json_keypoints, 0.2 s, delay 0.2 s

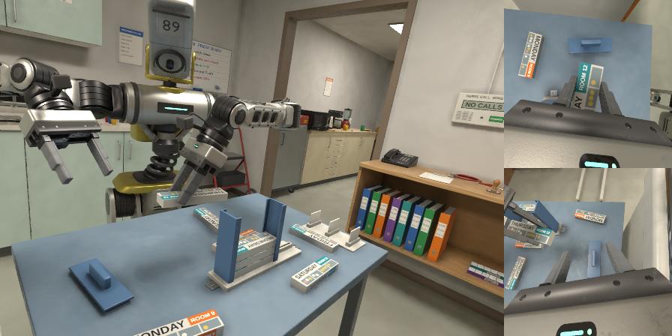R 430 -279 1067, 62 33 -72, 47 -88 0, 66. L 454 -114 1016, 0 -50 -87, -100 1 -1, 41. Base. Camera 989 -334 1232, -77 59 -24, 57 81 13
{"right": {"points": [356.6, -318.6, 1153.5, 410.3, -241.6, 1067.2, 450.7, -317.4, 1067.5]}, "left": {"points": [454.4, -54.3, 1119.9, 423.8, -113.9, 1015.8, 484.8, -114.6, 1016.1]}, "base": [0.0, 0.0, 0.000]}

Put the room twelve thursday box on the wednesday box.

{"right": {"points": [356.6, -318.4, 1153.5, 410.2, -241.5, 1067.2, 450.7, -317.3, 1067.5]}, "left": {"points": [499.6, 19.0, 1155.4, 478.0, -42.8, 1051.3, 531.7, -38.1, 1051.3]}}
